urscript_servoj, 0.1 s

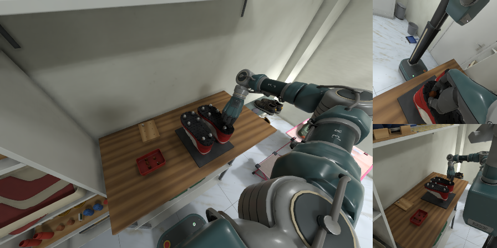R joints 99 83 -112 82 -55 97 59, 367 -451 193, -1 0 -100, -46 89 1, 5, tips 15 32 124, 15 61 126, 6 44 74, -10 40 66, -21 39 60. Torso joints 720. Base. Head -30 49. Camera 119 -45 678, 57 -33 -76, -50 -87 0
servoj([1.7268, 1.4537, -1.9604, 1.4255, -0.9673, 1.6899, 1.0217])
rq_move(242)
set_thumb([0.015, 0.032, 0.124])
set_index([0.015, 0.061, 0.126])
set_middle([0.006, 0.044, 0.074])
set_ring([-0.010, 0.040, 0.066])
set_little([-0.021, 0.039, 0.060])
set_torso([0.720])
set_base([0.000, 0.000, 0.0000])
set_head([-0.5253, 0.8553])

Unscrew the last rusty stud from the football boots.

servoj([1.7146, 1.4069, -1.9594, 1.4169, -1.0148, 1.7599, 0.8816])
rq_move(255)
set_thumb([0.016, 0.047, 0.120])
set_index([0.018, 0.042, 0.120])
set_middle([0.006, 0.044, 0.072])
set_ring([-0.010, 0.040, 0.063])
set_little([-0.021, 0.039, 0.057])
set_torso([0.721])
set_base([0.000, 0.000, -0.0001])
